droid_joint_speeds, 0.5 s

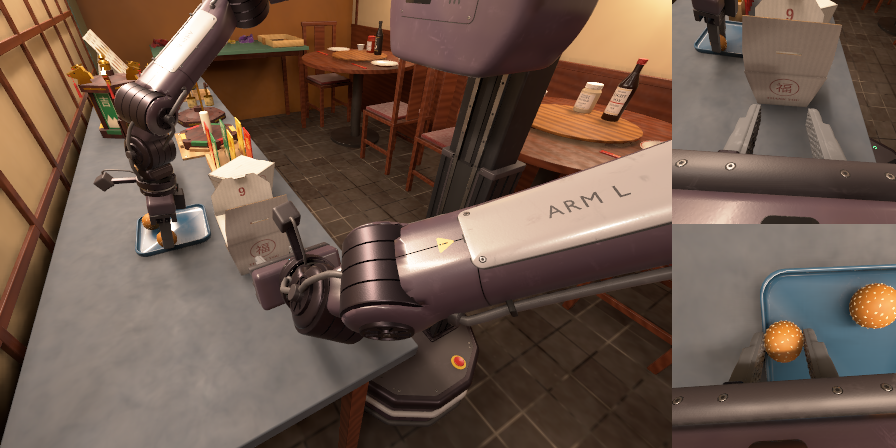R joints 75 16 -123 45 -46 7 -50, 622 -207 788, 16 -1 -99, 0 -100 1, 38. L joints 58 53 -96 89 -23 35 -143, 453 84 896, 0 -88 -47, -100 0 0, 46. Torso joints 815. Base. Camera 544 431 1237, -39 -69 -61, -88 48 2

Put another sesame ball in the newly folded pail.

[0.18, 0.16, 0.07, 0.36, -0.13, -0.10, 0.08, 0.67, 0.00, 0.00, 0.00, 0.00, 0.00, 0.00, 0.00, 0.58, 0.000, 0.000, 0.000, 0.000]
